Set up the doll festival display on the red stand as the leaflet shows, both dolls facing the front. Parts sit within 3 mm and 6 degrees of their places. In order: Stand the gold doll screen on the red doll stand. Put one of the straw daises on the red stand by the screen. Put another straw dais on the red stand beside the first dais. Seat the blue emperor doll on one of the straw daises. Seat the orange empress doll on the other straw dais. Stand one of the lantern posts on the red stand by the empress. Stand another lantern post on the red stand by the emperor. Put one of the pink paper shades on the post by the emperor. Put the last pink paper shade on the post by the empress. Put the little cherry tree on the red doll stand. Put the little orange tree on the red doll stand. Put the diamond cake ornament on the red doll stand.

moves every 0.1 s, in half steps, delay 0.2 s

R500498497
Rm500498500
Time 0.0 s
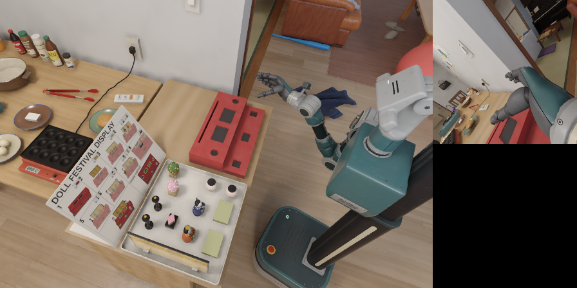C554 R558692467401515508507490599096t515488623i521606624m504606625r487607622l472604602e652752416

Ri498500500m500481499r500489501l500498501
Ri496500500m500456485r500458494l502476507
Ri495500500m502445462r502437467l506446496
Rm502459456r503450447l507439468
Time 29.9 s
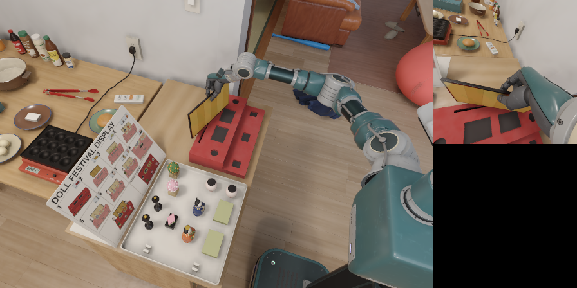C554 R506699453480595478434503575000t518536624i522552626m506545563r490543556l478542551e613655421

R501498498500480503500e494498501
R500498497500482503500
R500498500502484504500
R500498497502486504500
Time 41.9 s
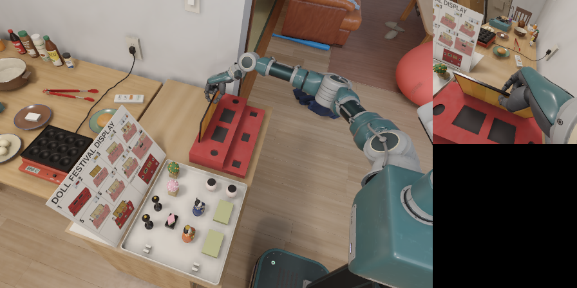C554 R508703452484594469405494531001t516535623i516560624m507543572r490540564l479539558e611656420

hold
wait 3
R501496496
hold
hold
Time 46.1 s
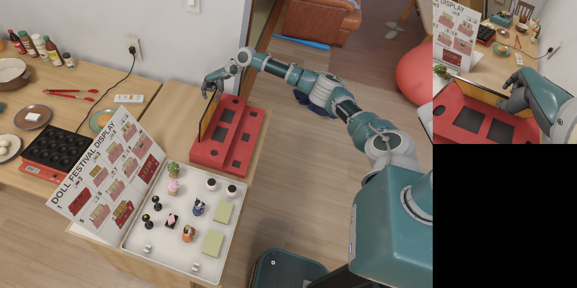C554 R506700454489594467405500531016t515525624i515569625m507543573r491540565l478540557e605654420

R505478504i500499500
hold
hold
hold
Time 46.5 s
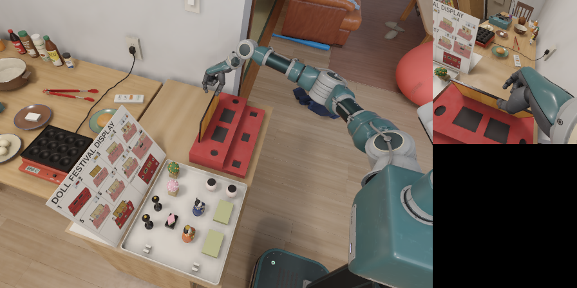C554 R507694456489594467405500531016t515525624i515569625m507543574r491540566l479539559e605652421

R503506492502500501500t500501500i500501500
R504516488502500504500t500505499i500496499r499500499l500500499
R507524485502500507500t500502500i500499500r499500500l500501500
R508530483502500507500
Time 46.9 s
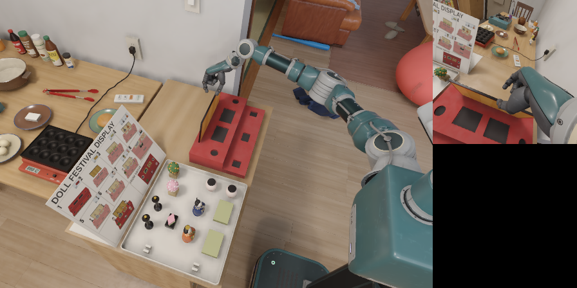C554 R507694456489594468405500531015t515526624i516568625m507543574r491540566l479539559e605653421

R505530484503500505500t500505499i500496499m500500499r500500499l500500499
R502528484t500499500i500501500m500500501r501500500l500499500
R500522487t500503499i500497499m499500500r500500499
R499516489t499497501i499502501m499500501r500500501l500500501
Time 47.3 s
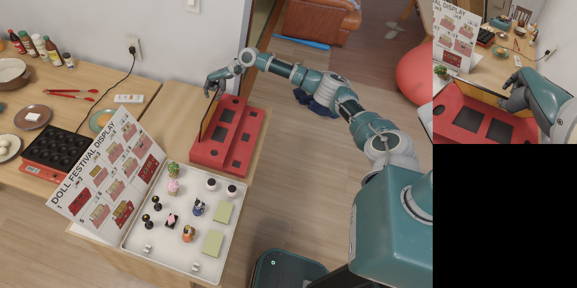C554 R508700453485594469405495531011t515529624i516566625m507543574r490540566l479539559e610655421

R499510492t500501500i500500501
Rt500505499i500496499m500500498r500501498l501501499
Rt500499500i500499500m500501500r500501500l501500500
Rm500500501
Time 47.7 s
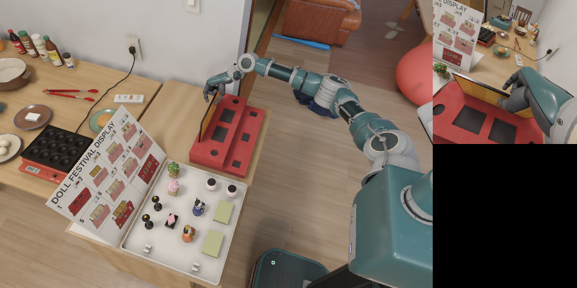C554 R508704452485594470405495531011t515529624i515567625m506543574r490540566l478539560e610656420

Rr500500501l500500501
Rt500503500i500497500
Rt500504500i500496500
Rt500504500i500496500
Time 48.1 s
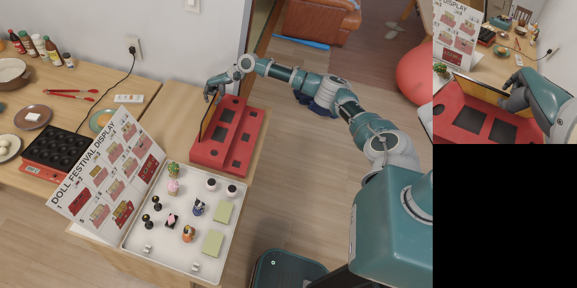C554 R508704452485594470405495531011t515528624i515566625m506543574r490541566l479539559e610656420

Rt500503500i500496500
Rt500503500i500496500
Rt500503500i500496500
Rt500503500i501495500
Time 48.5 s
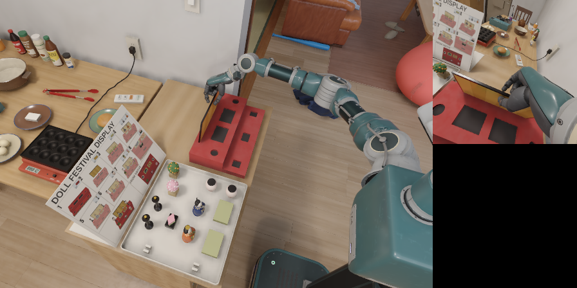C554 R508704452485594470405495531004t515533624i516561625m506543574r490541566l479539560e610656420

Rt500503500i501495500
Rt500503500i501495500
Rt499500500i500499500
R502498497t500504499i500495498m500500499r500500499l500500499
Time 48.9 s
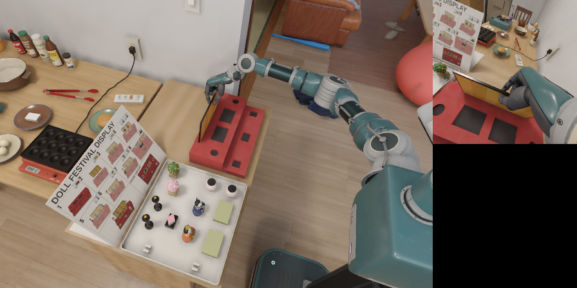C554 R508704452485594470405495531000t515536624i516556626m506543575r490541566l479539560e610656420

Rt501509497i501491496m500500497r500500497l500500497
R500498497498500499500t501510497l501500497
R496496499498500493500t501511497i501491497m500500497r500500497
R492494501496500489500t501510497m500500497r500500497l501501498
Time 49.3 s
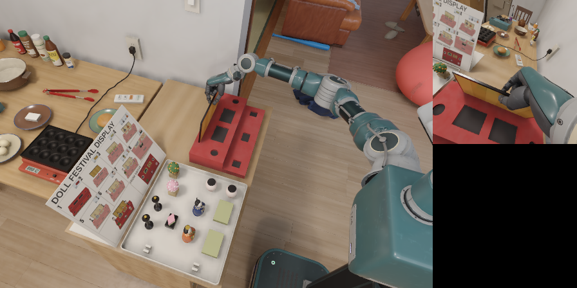C554 R508704452485594470405495531000t515536624i516554625m506543573r490541564l479539558e610656420

R489494504495500486500m500500497l500500498
R490494503496500489500m500500497r500500497l500500498
Rm500500497r500500497l500500498
R501496496500500497500
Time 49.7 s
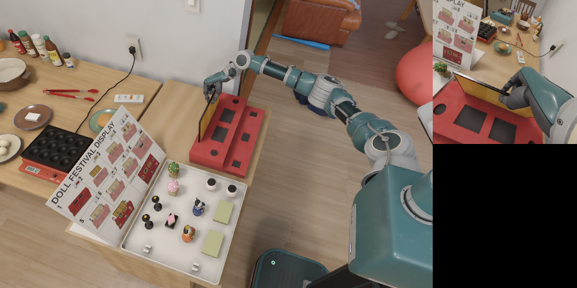C554 R506704453492594467405503531000t515537624i516555625m506543569r490540561l479540555e605656420

Rm500500497r500501497l500501498
R502496497
Rm500500497l500501498
R502498497
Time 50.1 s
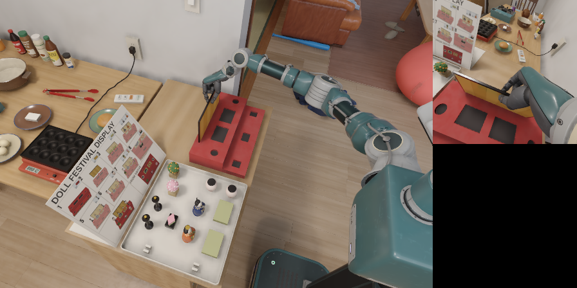C554 R506703453494594466405505531000t515537624i516555625m506544566r490541558l479540553e602656419

Rm500501498r499501499l500501499
R504500495506500499500
R502498494510500497500
R502498494514500495500e505490504
R499496494515500497500
R502496494514500495500
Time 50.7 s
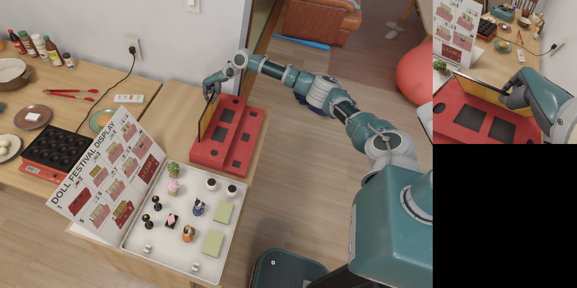C554 R506704453495595469405505531000t515537624i516555625m506545563r490542556l478542551e603656420

R502496494511500496500
R501496496
hold
hold
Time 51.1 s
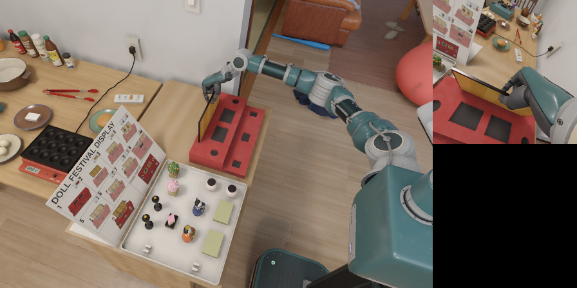C554 R506703453498597478405505532000t515537624i516555625m506545563r490542556l478542551e605654420

hold
R502498497t501505499i501495499
Rt500501500i500499500
Rt500499500i500501500
Rt500499500i500502500
Rt500498499i500502499
Rt500497500i499503500
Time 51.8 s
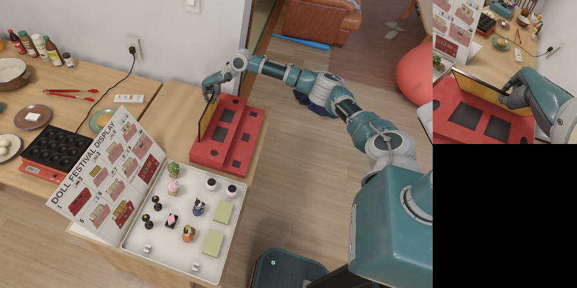C554 R506703453498598478405505532000t515535625i516556626m506545563r490542556l478542551e605654420

hold
Rt500499500i499503500m500499503r500499502l500499501
Ri500502500m500497504r500498506l500499503
Rm500499507
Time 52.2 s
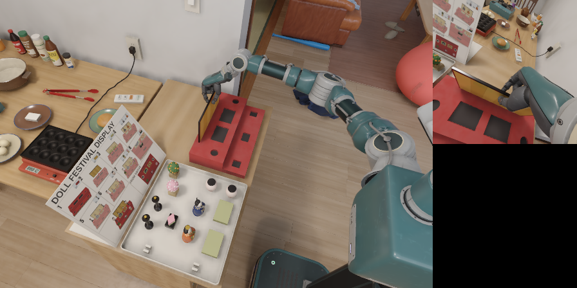C554 R506704453498598478405505532004t515533624i516559626m506545563r490542556l478542551e605654420

Rm500500504l501498506
Rm500500503r500500502l501499503
Rm500500502r500500502l500500503
Rm500500502r500500502l500500502
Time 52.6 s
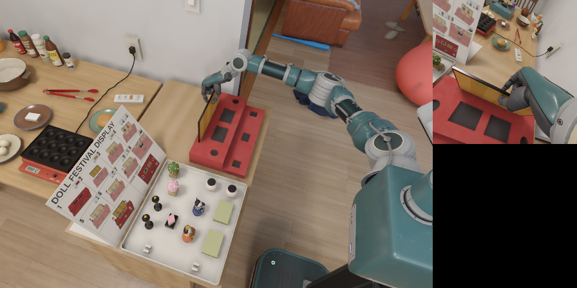C554 R506704453498598478405505532003t515533624i516560626m506543569r490540562l478539556e605654420

Rm500500502r500500502
Rm500500502r500500502
Rm500500502l501500501
Rm500501502
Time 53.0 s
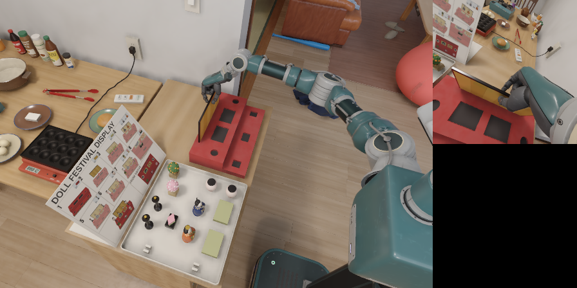C554 R506704453498598478405505532003t515533624i516560626m506543572r490540565l478539559e605654420

Rr500500501
hold
hold
hold
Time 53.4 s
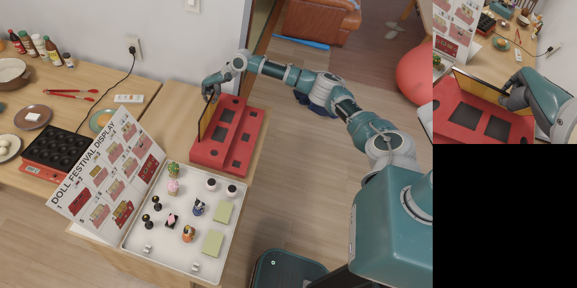C554 R506704453498598478405505532003t515533624i516560626m506543574r490540566l479539559e605654420

hold
R502496497t500495501i499505500
R502494497t500490501i499510500
R503488500t500487500i499513500
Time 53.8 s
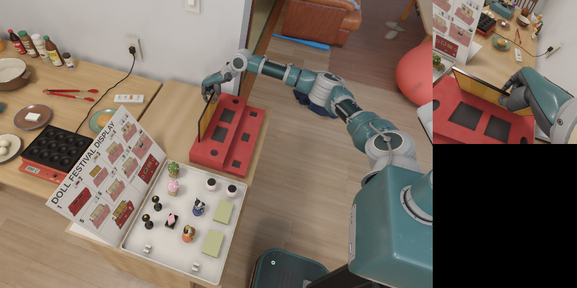C554 R506704453498598478405505532004t515533624i516560626m506543574r490540566l479539559e605654420

R503484500
R503474502
R503468502
R505462504
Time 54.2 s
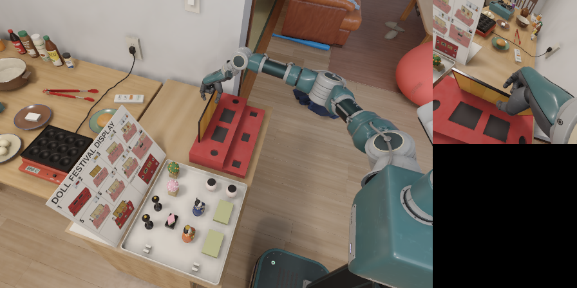C554 R506701453498598478405505532023t515521624i515573626m506544574r490540566l479539559e605653420

R505462504
R505464504
R503472502
R503482500
